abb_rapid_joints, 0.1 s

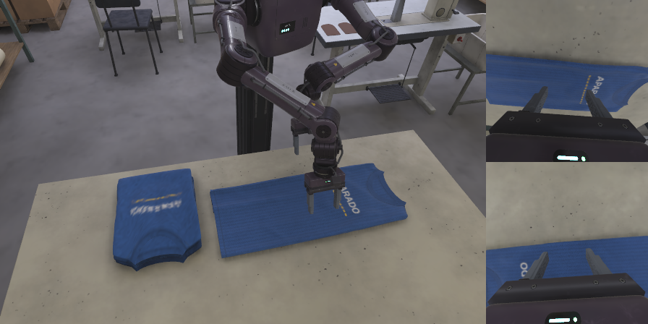R joints 88 29 -113 68 -56 -10 -32, 652 -231 148, 33 -10 -94, -31 -95 0, 73. L joints 70 0 -93 87 -78 -38 156, 427 -115 150, 33 -10 -94, 30 95 0, 75. Torso joints 842. Base. Camera 1046 -749 1000, -59 34 -73, 51 86 -1
T_ROB_R: MoveAbsJ [88.3,29.2,-113.0,68.0,-56.4,-9.8,-31.6], vmax, fine, tool0;
T_ROB_R: g_MoveTo 73.4;
T_ROB_L: MoveAbsJ [70.4,-0.3,-92.8,87.4,-77.9,-38.4,155.6], vmax, fine, tool0;
T_ROB_L: g_MoveTo 74.8;
Set_torso [842.3];
Set_base [0.0,0.0,0.0];

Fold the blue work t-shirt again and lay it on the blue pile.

T_ROB_R: MoveAbsJ [88.9,29.5,-112.9,68.6,-56.9,-9.7,-31.4], vmax, fine, tool0;
T_ROB_L: MoveAbsJ [70.8,-0.3,-92.5,87.8,-78.6,-38.1,156.2], vmax, fine, tool0;
Set_torso [817.5];
